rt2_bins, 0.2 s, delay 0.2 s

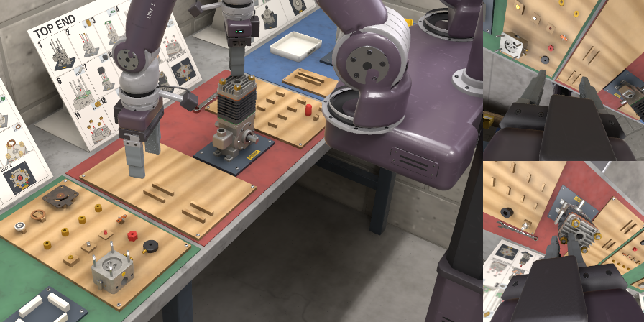R 462 -28 1064, 0 0 -100, -66 75 0, 19. L 422 318 1034, 0 0 -100, 34 -94 0, 68. Base. Camera -291 1036 1771, 46 -66 -59, -82 -58 2

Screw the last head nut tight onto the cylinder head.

0 128 128 128 127 126 217 203 128 128 128 128 128 128 71 128 128 128
